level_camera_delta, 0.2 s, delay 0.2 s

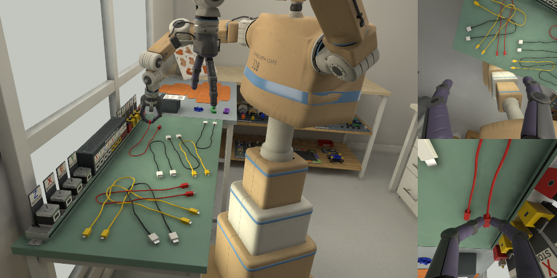R -250 533 1338, -13 95 29, -98 -9 -15, 6, tips 0 -12 144, 0 10 146. L -3 220 768, 0 100 0, -35 0 94, 126, tips 0 75 146, 0 -74 147. Base. Camera 583, 2 42 91, 100 -5 0

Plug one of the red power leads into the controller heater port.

R500477417502434496494t500530481i500457467 L500501499500500500500 B500500500
